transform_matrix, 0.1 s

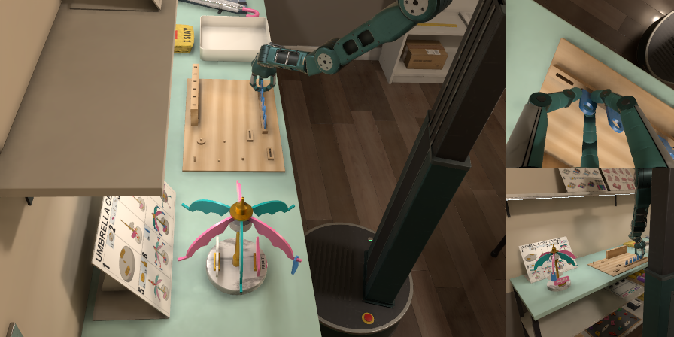R 493 -330 45, 3 -18 -98, -25 95 -18, 11, tips 0 -22 152, 9 5 152, -8 5 152. Base. Camera 317 1183 1183, 8 -69 -72, -98 -19 7
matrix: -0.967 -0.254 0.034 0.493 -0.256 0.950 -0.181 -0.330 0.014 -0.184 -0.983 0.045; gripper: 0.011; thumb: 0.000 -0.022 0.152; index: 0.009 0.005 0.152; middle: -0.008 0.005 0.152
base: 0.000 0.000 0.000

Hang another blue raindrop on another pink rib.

matrix: -0.967 -0.253 0.035 0.493 -0.256 0.950 -0.181 -0.330 0.012 -0.184 -0.983 0.064; gripper: 0.000; thumb: 0.000 -0.018 0.150; index: 0.003 0.001 0.148; middle: -0.001 0.001 0.148
